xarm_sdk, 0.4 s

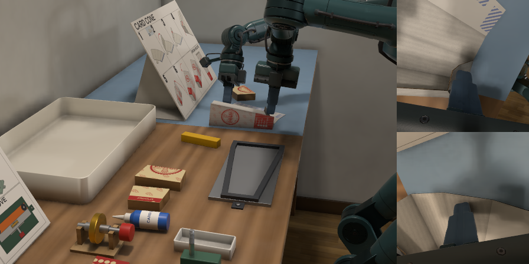R 557 -53 796, -2 42 -91, 5 -90 -42, 0. L 418 6 829, 10 2 -99, -99 -7 -10, 0. Base. Camera 196 1377 1317, 27 -89 -37, -95 -30 1
right.set_servo_cartesian([557.0, -53.4, 795.5, -155.0, -0.5, 3.2])
right.set_gripper_position(0)
left.set_servo_cartesian([418.2, 5.9, 829.4, -174.3, 0.5, -86.2])
left.set_gripper_position(0)
base.move(0.0, 0.0, 0.0)

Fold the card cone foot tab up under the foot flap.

right.set_servo_cartesian([555.1, -53.3, 791.5, -155.2, -0.1, 3.4])
left.set_servo_cartesian([397.7, 4.7, 856.7, -179.2, 0.2, -86.2])
left.set_gripper_position(170)
base.move(-0.2, -0.2, 0.0)
